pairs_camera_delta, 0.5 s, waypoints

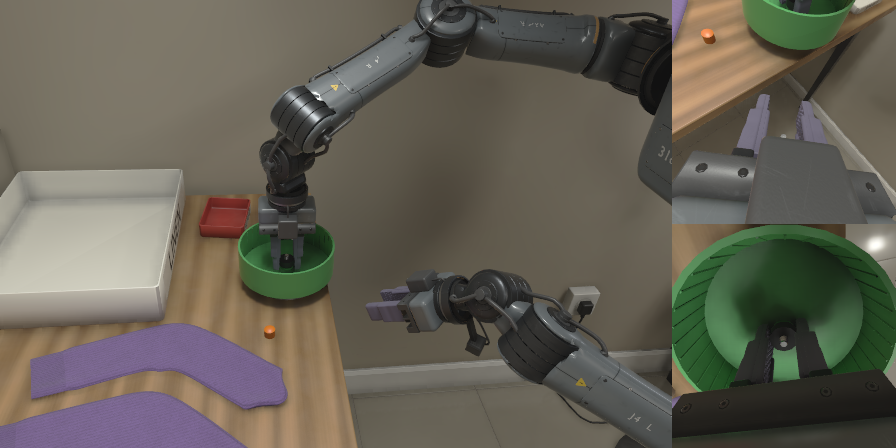R -89 65 983, -6 83 56, 99 -2 12, 27. L 75 130 880, -69 15 71, 61 -42 67, 32. Base. Camera 649, 5 -83 -56

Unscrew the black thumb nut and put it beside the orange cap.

R: position x=+1 y=+2 z=+2 rotation rx=+3.2 ry=-49.1 rz=-33.0 grip=-27 | L: position x=+0 y=+1 z=+0 | base forward=+0 left=+0 turn_left=+0.0
